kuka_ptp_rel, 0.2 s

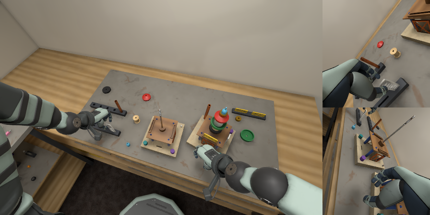R joints 130 55 45 139 35 13 -61, 390 -144 93, 0 0 -100, 71 71 0, 32, tips 13 17 105, 20 62 105, 5 62 105, -8 34 55. L joints 151 0 -23 139 -23 22 -19, 418 270 106, 0 0 -100, -100 0 0, 12, tips 13 -22 104, 13 -57 105, 5 -37 62, -8 -34 56. Torso joints 680. Base. Camera 219 -87 675, 50 23 -83, 32 -94 -7

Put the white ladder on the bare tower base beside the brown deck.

L: PTP_REL {A1 -0.20, A2 0.31, A3 -0.13, A4 0.33, A5 -0.12, A6 0.49, A7 -0.49}
